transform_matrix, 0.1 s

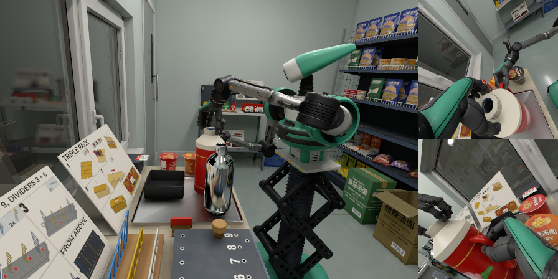R 466 -46 159, 12 98 -13, 99 -12 0, 0, tips 15 38 125, 21 53 126, 4 54 126, -13 55 122, -27 60 109. L 475 45 283, 1 1 -100, -23 97 1, 72, tips 15 -3 124, 21 -90 125, 4 -91 125, -13 -90 121, -27 -92 108. Base. Camera 702 979 519, -22 -93 -28, -98 21 6
right matrix: 0.013 0.993 0.120 0.466 0.129 -0.121 0.984 -0.046 0.992 0.003 -0.129 0.159; gripper: 0.000; thumb: 0.015 0.038 0.125; index: 0.021 0.053 0.126; middle: 0.004 0.054 0.126; ring: -0.013 0.055 0.122; little: -0.027 0.060 0.109
left matrix: -0.973 -0.232 0.014 0.475 -0.231 0.973 0.013 0.045 -0.016 0.010 -1.000 0.283; gripper: 0.072; thumb: 0.015 -0.003 0.124; index: 0.021 -0.090 0.125; middle: 0.004 -0.091 0.125; ring: -0.013 -0.090 0.121; little: -0.027 -0.092 0.108
base: 0.000 0.000 0.000

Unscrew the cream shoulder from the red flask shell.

right matrix: 0.013 0.993 0.120 0.466 0.128 -0.121 0.984 -0.046 0.992 0.002 -0.128 0.159; thumb: 0.015 0.039 0.124; index: 0.021 0.052 0.125; middle: 0.004 0.054 0.125; ring: -0.013 0.056 0.122; little: -0.027 0.059 0.109
left matrix: -0.966 0.258 0.002 0.475 0.258 0.966 0.006 0.046 -0.001 0.006 -1.000 0.282; gripper: 0.073; thumb: 0.016 -0.003 0.124
